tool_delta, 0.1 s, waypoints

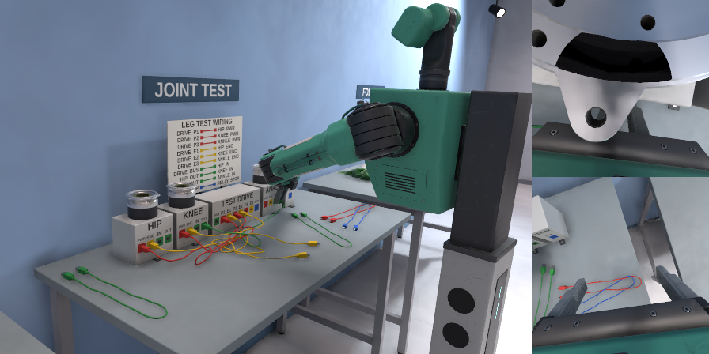R 430 244 1840, -27 93 27, 70 0 72, 110. L 73 478 1678, -29 93 21, 59 1 80, 22. Camera 537, 1 22 97, 100 -4 0

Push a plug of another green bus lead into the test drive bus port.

R500500500501499500500 L488501454
